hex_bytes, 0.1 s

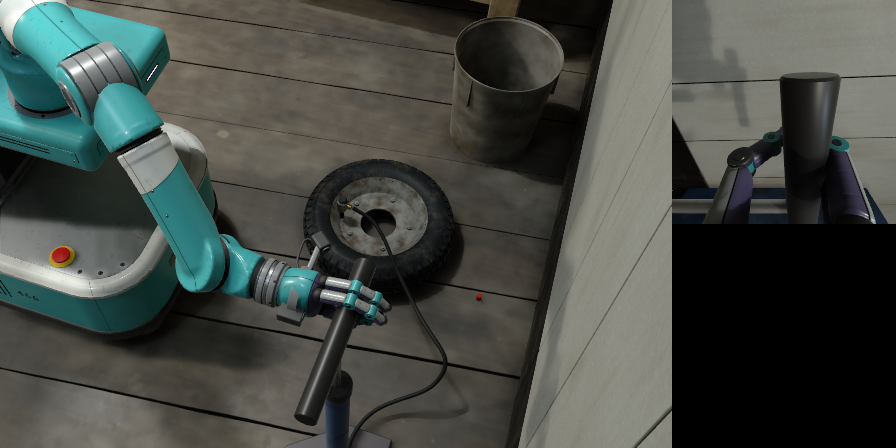R 50 867 458, 94 2 -33, 2 -100 0, 0, tips 0 1 120, 10 11 124, -10 11 124. Camera 1482, 0 82 57, 100 0 0

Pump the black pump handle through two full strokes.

80A7F37FF800800800FF68008627C18007A97DA8007AA7CF
